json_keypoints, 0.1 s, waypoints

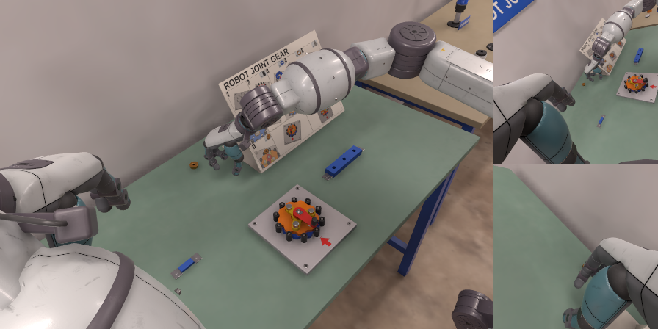R 900 91 80, 1 2 -100, 99 14 1, 24, tips 21 27 153, 22 89 155, 9 54 93. L 670 560 479, 0 1 -100, -61 79 0, 119, tips 21 14 152, 30 -130 154, 6 -130 154. Base. Camera 380 644 820, 45 -56 -70, -83 -55 -9
{"right": {"points": [898.5, 89.2, 199.8, 877.9, 88.0, 79.5, 921.9, 94.3, 80.2], "thumb": [21.2, 26.6, 153.0], "index": [22.0, 88.6, 155.1], "middle": [8.6, 54.3, 92.9]}, "left": {"points": [669.5, 559.3, 598.7, 627.0, 614.8, 479.0, 712.4, 505.2, 478.5], "thumb": [21.4, 13.5, 151.9], "index": [29.9, -129.6, 153.6], "middle": [5.8, -130.1, 154.5]}, "base": [0.0, 0.0, 0.000]}

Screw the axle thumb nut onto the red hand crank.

{"right": {"points": [1013.1, 76.9, 187.4, 992.2, 79.4, 67.2, 1036.2, 74.9, 67.6], "thumb": [21.4, 27.0, 153.8], "index": [22.3, 88.6, 155.0], "middle": [8.5, 54.6, 93.3]}, "left": {"points": [669.4, 560.2, 598.1, 626.1, 614.7, 478.2, 712.0, 505.5, 478.0]}, "base": [-0.2, -0.1, 0.000]}
